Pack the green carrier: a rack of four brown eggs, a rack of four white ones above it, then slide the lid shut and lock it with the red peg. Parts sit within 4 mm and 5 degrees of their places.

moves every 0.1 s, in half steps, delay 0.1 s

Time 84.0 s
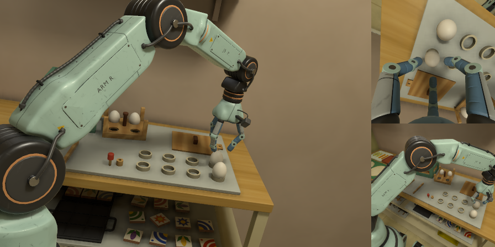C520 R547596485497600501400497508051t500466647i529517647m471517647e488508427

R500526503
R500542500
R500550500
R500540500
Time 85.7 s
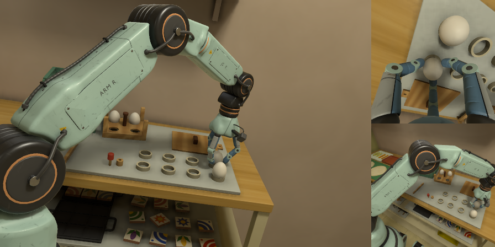C520 R547607486497600501400497508038t500472646i523513646m477513646e490512429

R500482500
R500462500i492495497
R497438500500496500500
R491422502500494500500
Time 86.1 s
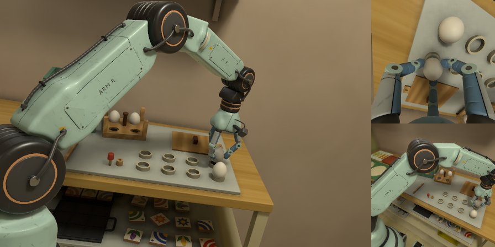C520 R547599486497600501400497507037t500473646i522513645m477513646e489509428

R481426506500492500500
R469438510500490500500
R453458516500490500500
R440476522500490500500
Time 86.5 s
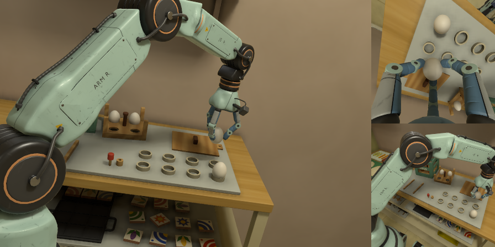C520 R541586488498600501400498500037t500473646i522513645m477513646e483503426

R423488530498488501500
R408496534498486501500
R402500537500484500500
R398500538501484502500
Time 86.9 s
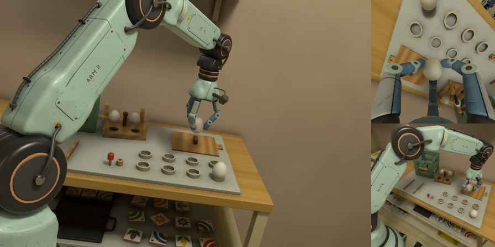C520 R524585494498600500400498491037t500473646i522513645m477513646e476500426

R398500538501484502500
R398500538500484500500
R399500536500486500500
R399500536500486503500
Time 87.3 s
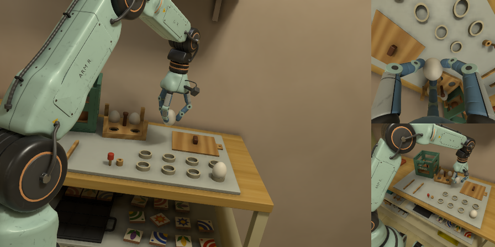C520 R502585502498600501402498479037t500473646i522513645m477513646e466497427

R401498538500484503500
R399500539500484500500
R399500536500484500500
R405502534501486502500
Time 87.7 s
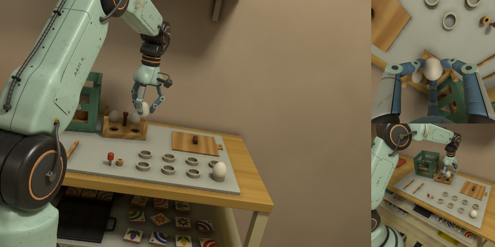C520 R480585510498600500405498468037t500473646i522513645m477513646e458497430

R415508530501488502500
R428520527501488502500
R450538519500490500500
R466554513500492500500
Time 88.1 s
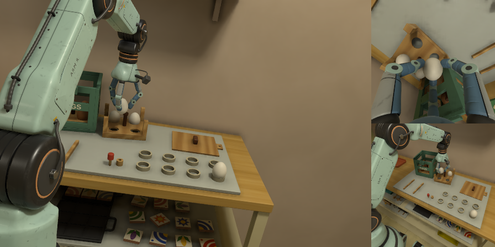C520 R462589517498600500409498458037t500473646i522513645m477513646e451500435

R482552507
R494542502t500508497i493496498m509494496
R500524500
hold
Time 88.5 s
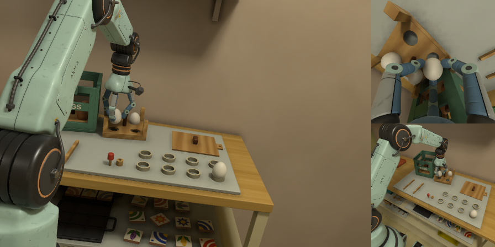C520 R459598518498600500410498457037t500473646i523513646m478513646e450503437

hold
hold
R500516500
R499532498498498501500
R499536498
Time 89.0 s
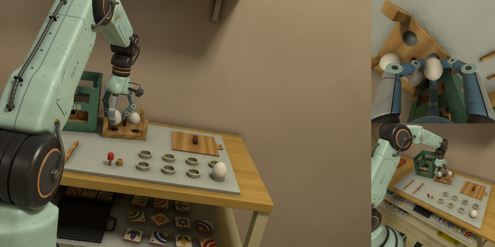C520 R459600517498600500410498457037t500473646i523513646m478513646e450503438

R500526500
R500514500
hold
R500500500
